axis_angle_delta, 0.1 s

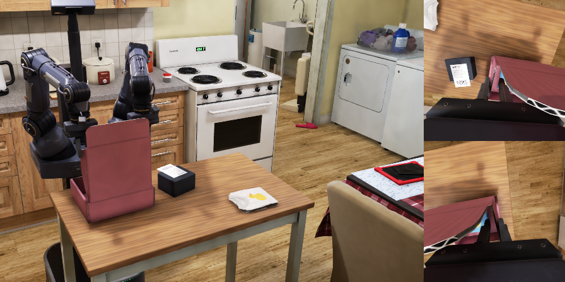R 538 -135 262, 8 0 -100, -7 -100 0, 18. L 535 99 263, 8 1 -100, 9 -100 0, 19. Base. Camera 2041 -494 943, -79 47 -38, 50 87 3

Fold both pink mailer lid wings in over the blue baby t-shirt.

right position: -0.1 0.2 -0.1; rotation: -0.13 0.12 -0.98 3.0; gripper: 1.5
left position: -0.2 -0.3 -0.1; rotation: -0.02 0.21 0.98 3.6; gripper: 1.6
